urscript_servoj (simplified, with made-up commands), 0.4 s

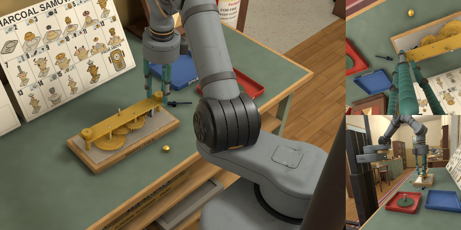R joints -16 44 50 85 -14 52 119, 594 -154 98, 0 -1 -100, -36 93 -1, 42. Torso joints 782. Base. Camera -181 618 1017, 50 -54 -67, -70 -71 5
servoj([-0.2876, 0.7616, 0.8776, 1.4897, -0.2460, 0.9008, 2.0733])
rq_move(172)
set_torso([0.782])
set_base([0.000, 0.000, 0.0000])

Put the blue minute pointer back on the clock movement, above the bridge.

servoj([-0.2306, 0.7047, 0.8157, 1.4983, -0.2616, 0.9621, 1.8005])
set_base([0.000, 0.000, -0.0001])
